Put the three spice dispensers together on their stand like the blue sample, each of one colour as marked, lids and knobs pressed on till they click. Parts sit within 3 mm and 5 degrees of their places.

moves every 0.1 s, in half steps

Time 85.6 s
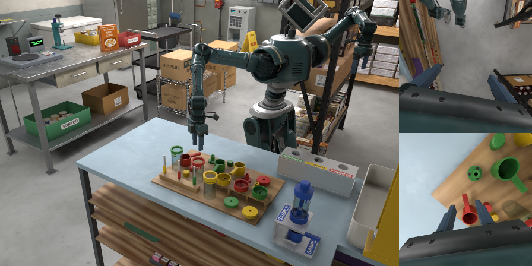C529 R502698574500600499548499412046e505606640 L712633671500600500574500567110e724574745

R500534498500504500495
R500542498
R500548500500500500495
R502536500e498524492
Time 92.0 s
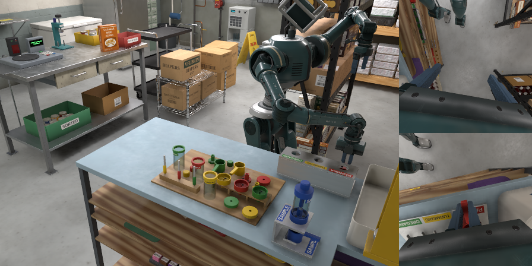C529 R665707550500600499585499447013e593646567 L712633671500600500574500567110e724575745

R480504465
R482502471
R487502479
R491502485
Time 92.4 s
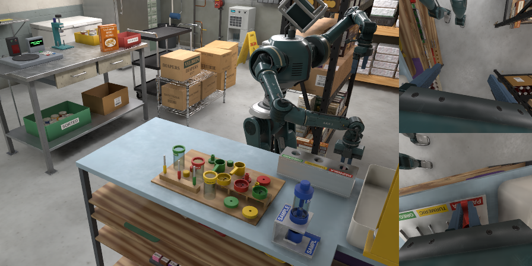C529 R662708545500600499585499447013e591646566 L712633671500600500574500567110e724575745

R496504492
R498504496
R500504500
hold
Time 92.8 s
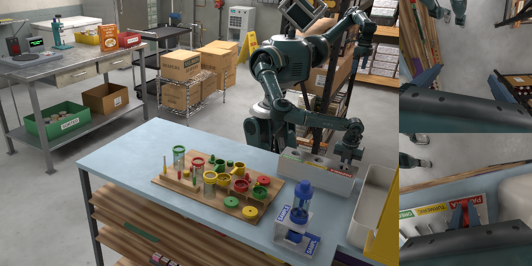C529 R662708544500600498585499447013e591646567 L712633671500600500574500567110e724574745

hold
R500502500
R498500498
hold
R500500498502500500511
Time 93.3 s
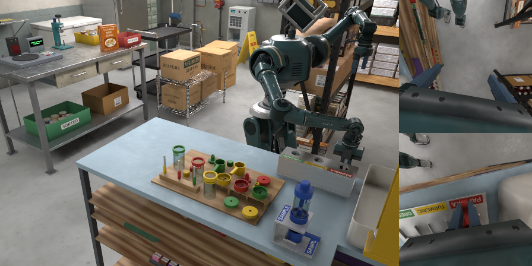C529 R661708543500600499585499447013e590646566 L712633671500600500574500567110e724575745

hold
hold
R500500500
R500494500
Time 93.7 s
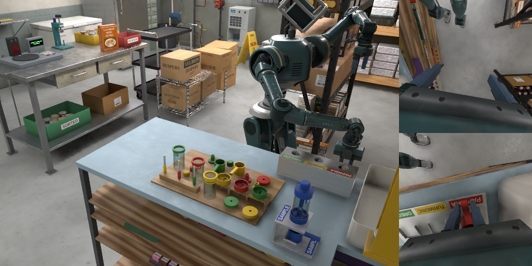C529 R661709543500600499585499447024e591646567 L712633671500600500574500567110e724574745

R498466500
R496434500498498500526
R486414499498490500500e479460485
R470412498500480500500e467454484
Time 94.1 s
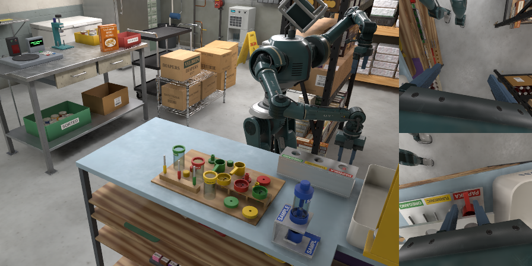C529 R659694543500600498587499451040e588641565 L712633671500600500574500567110e724575745

R444436497502462500500
R422468497502444502500
R412492497502436502500
R412498497502436502500
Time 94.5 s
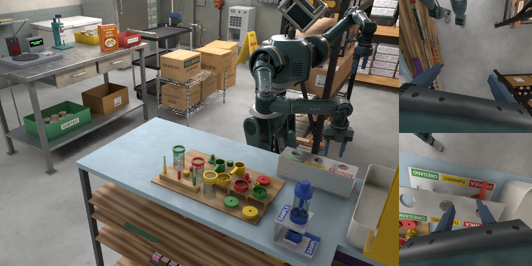C529 R643687543501600499600499490050e573635563 L712633671500600500574500567110e724575745

R412500497500436500500
R412502497502436500500
R412502495502434502500
R412500495500434502500
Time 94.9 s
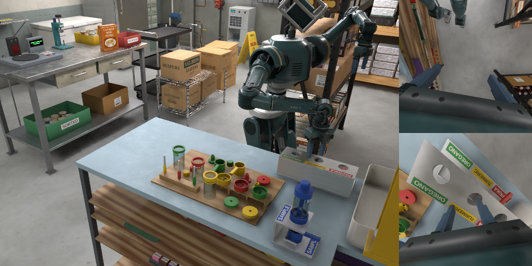C529 R624687542501600500593500538050e555632567 L712633671500600500574500567110e724575745

R412502497500436502500
R412502497500436502500
R414502497502436500500
R412500495502434500500
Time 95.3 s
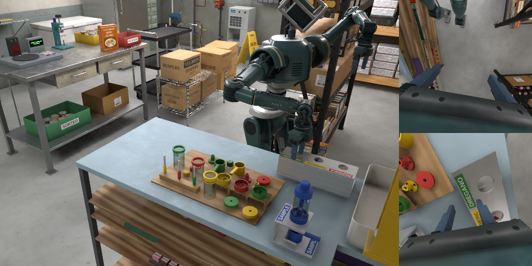C529 R604688541501600500565500576050e540627574 L712633671500600500574500567110e724575745

R412500495500434502500
R412500495500436502500
R412502497500436500500
R412502497500434500500
